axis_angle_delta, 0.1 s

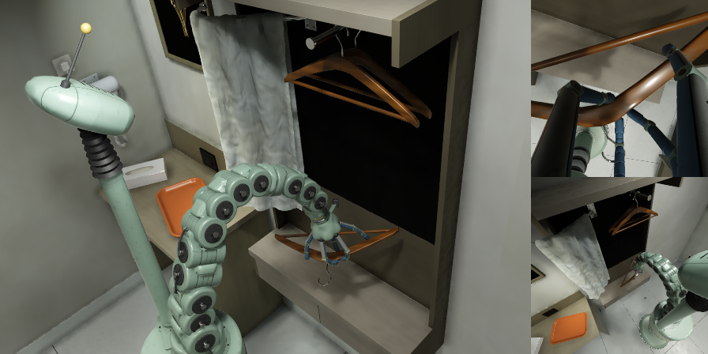R 528 144 320, 24 1 -97, -26 -96 -7, 28, tips 0 -22 190, 103 -33 189, 10 14 190, -12 17 190, -102 -33 189. Camera 86 -889 1503, 19 78 -59, 93 -34 -15

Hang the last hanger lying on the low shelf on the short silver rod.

position: -1.5 0.4 6.1; rotation: -0.16 -0.41 0.90 13.1; gripper: 1.3; thumb: 0.0 4.2 -2.2; index: 0.0 0.0 0.0; middle: -1.6 -2.6 -1.4; ring: 1.9 -3.1 -1.6; little: -0.1 -0.1 0.0
